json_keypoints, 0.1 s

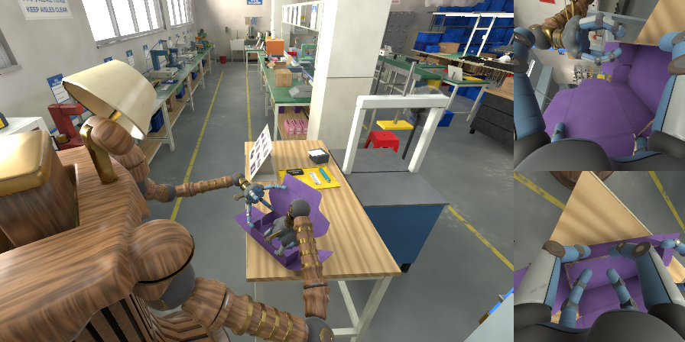R 576 -67 107, -9 30 -95, 66 73 17, 51, tips 0 -36 179, 36 0 179, 0 34 179, -35 0 179. L 647 103 170, 7 -99 -9, -79 0 -62, 195, tips 0 126 165, 132 0 166, 1 -130 167, -139 -3 161. Base. Camera 65 -664 1019, 46 70 -54, 83 -55 0
{"right": {"points": [586.9, -103.0, 220.5, 552.9, -92.6, 100.6, 599.8, -41.0, 112.6], "thumb": [0.0, -36.2, 179.0], "index": [35.6, 0.0, 178.8], "middle": [-0.3, 34.2, 178.6], "ring": [-35.2, 0.2, 179.0]}, "left": {"points": [638.6, 222.4, 180.1, 561.9, 103.2, 103.3, 731.2, 103.0, 236.5], "thumb": [0.0, 125.5, 165.2], "index": [132.1, 0.2, 165.6], "middle": [0.9, -130.3, 167.0], "ring": [-138.7, -3.0, 161.1]}, "base": [0.0, 0.0, 0.000]}

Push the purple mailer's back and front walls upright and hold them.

{"right": {"points": [587.6, -104.8, 225.3, 552.0, -95.6, 105.2, 601.0, -41.4, 117.7], "thumb": [0.0, -36.9, 179.2], "index": [37.0, 0.0, 179.0], "middle": [-0.3, 36.2, 178.8], "ring": [-36.7, 0.1, 179.2]}, "left": {"points": [637.6, 219.5, 172.6, 564.9, 98.8, 94.2, 728.9, 101.5, 233.8], "thumb": [0.0, 133.8, 160.9], "index": [133.7, 0.3, 164.5], "middle": [-0.3, -132.7, 164.8], "ring": [-134.1, 0.0, 164.7]}, "base": [-0.1, 0.1, 0.000]}
